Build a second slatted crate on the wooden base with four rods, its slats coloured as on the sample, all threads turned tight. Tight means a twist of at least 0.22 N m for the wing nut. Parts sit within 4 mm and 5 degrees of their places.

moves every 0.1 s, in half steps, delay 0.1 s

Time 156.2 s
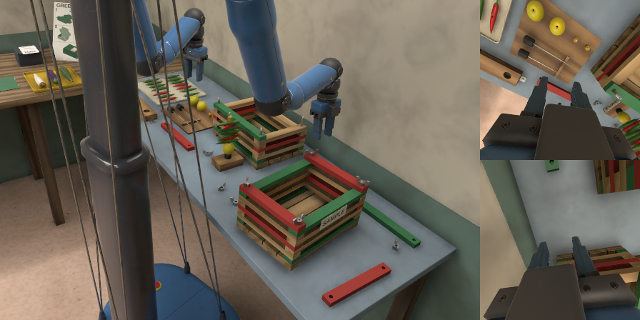C534 R582675556506599491417500444042e526615500 L462662638500600500583500445042e431619567

R582528405495500496500
R574528400495500496500
R568530394495500496500
R563530391495500496500
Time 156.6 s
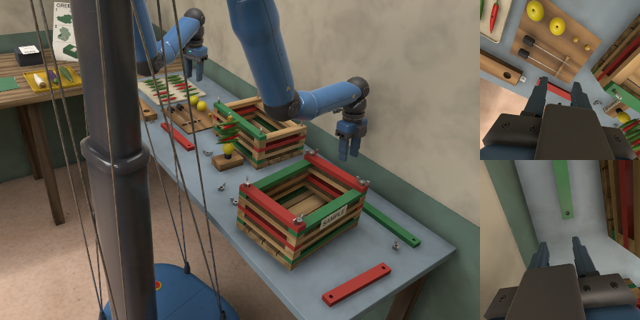C534 R600682535508599488417500444042e532615494 L462662638500600500583500445042e431619567

R557530388495500496500
R546534392495500496500
R538540401495500496500
R527544423495500496500
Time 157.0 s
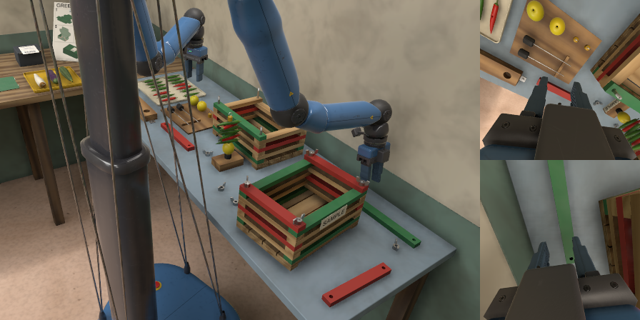C534 R613689510510598485417500444042e536615487 L462662638500600500583500445042e431619567

R518546449
R507538474
R502528491
R500514500
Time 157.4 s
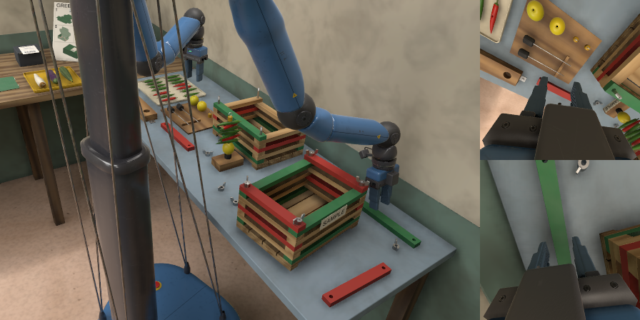C534 R618699498511598483417500444042e540614484 L462662638500600500583500445042e431619567

R500502500
hold
hold
R500506500
R500514500
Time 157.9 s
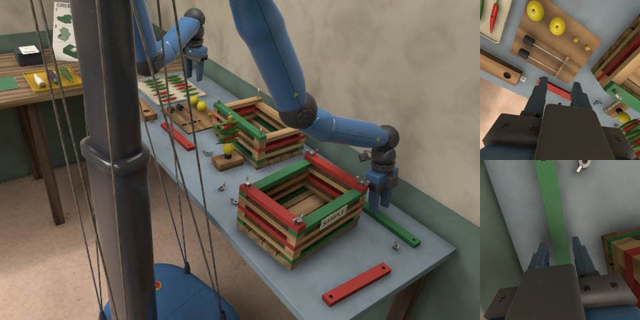C534 R618701498512598483417500444042e540614484 L462662638500600500583500445042e431619567

R500522500
R500528500
R500526500
R500516500500500500460
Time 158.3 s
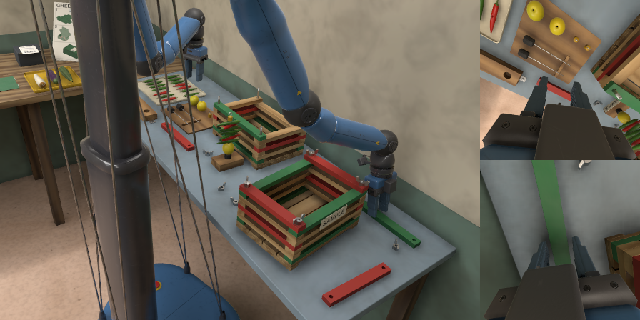C534 R618706497511598483417500444042e543612485 L462662638500600500583500445042e431619567

R499508502500500500460
R500504500500500500460
hold
R500500500500500500465
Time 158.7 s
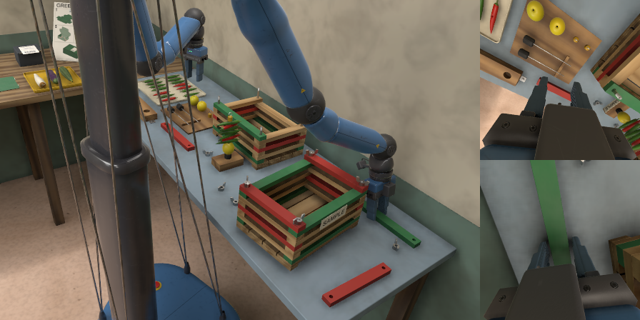C534 R618708498511598483417500444035e545611486 L462662638500600500583500445042e431619567

hold
hold
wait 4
R500484500 L495508490500490500500
R500464500 L491518477500476500500
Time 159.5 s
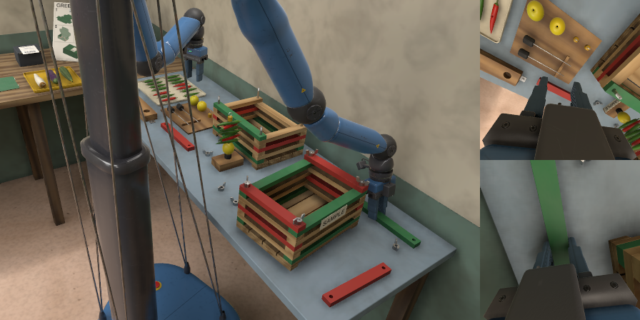C534 R618708498511598483417500444029e545611486 L462662638500600500583500445042e431619567

R500438500 L483534456500458500500
R498412499 L474550438501442498500
R493390499500498500500 L469564423501426498500
R487376502500494500500 L466572415500416500500
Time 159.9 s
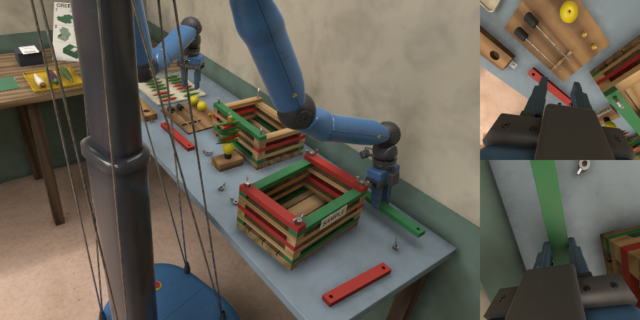C534 R618695498512598483418500443029e538615484 L459670629500600500596500473042e426622557

R478376507500488500500 L464574413500414500500
R465386512499480502500 L467574419500418500500
R445410521499468502500 L474570432500432500500
R425436528499456502500 L481564452500450500500
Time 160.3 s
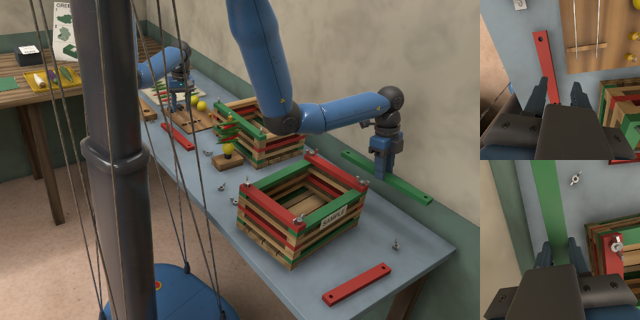C534 R613668499514598485423501436029e530618482 L451686610500600500593500536042e418623538

R405462539499444502500 L488556471500470500500
R391482549500434500500 L495544488500486500500
R383496555500426500500 L498530496
R384500561499422502500 L498516499
